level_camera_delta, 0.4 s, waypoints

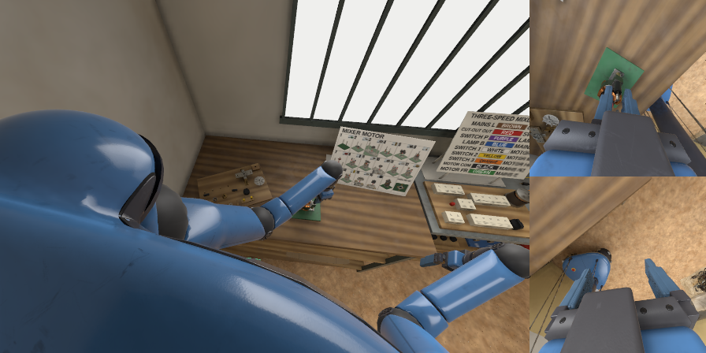R 592 720 76, 0 100 0, 87 0 -50, 94. L 236 792 380, 0 100 0, 23 0 -97, 21. Base. Head 30 58. Camera 922, 0 85 53, 100 0 0

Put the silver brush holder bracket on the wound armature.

R500500500 L482448509500499501514 B500500500
